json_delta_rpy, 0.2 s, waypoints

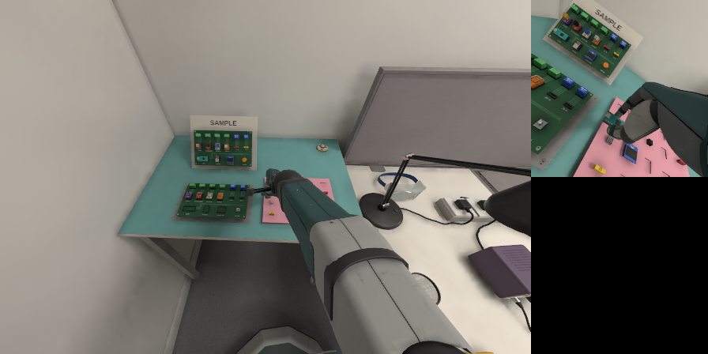R 1 638 69, -17 8 -98, 17 98 5, 7, tips 15 30 124, 16 61 125, 6 44 68. Base. Head 83 49. Camera -51 250 605, 7 65 -76, 99 -11 0

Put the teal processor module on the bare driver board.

{"arm": {"position": {"x": -3.6, "y": -5.4, "z": -0.5}, "rotation": {"roll": -0.5, "pitch": -0.1, "yaw": 0.5}, "grip": 0.00, "thumb": {"thumb_x": 0.2, "thumb_y": 3.7, "thumb_z": -0.9}, "index": {"index_x": 0.3, "index_y": -3.5, "index_z": -0.8}, "middle": {"middle_x": -0.1, "middle_y": 0.0, "middle_z": 0.2}}, "base": {"forward": 0.1, "left": 0.0, "turn_left": 0.0}, "head": {"pan": 0.1, "tilt": 0.0}}
